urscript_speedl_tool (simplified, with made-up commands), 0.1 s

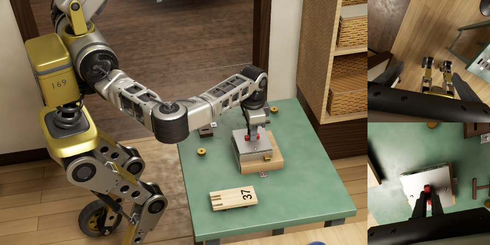R 133 964 1068, 0 100 0, -14 0 99, 11. L -169 737 1611, 0 100 0, 43 0 -90, 110. Camera 1873, -5 64 76, 100 7 0

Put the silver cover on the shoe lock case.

right: speedl(in_tool([-0.001, -0.001, 0.013, 0.00, 0.00, 0.00]), a=5)
right: rq_move(254)
left: speedl(in_tool([0.000, 0.000, 0.000, 0.00, 0.00, 0.00]), a=5)
left: rq_move(0)
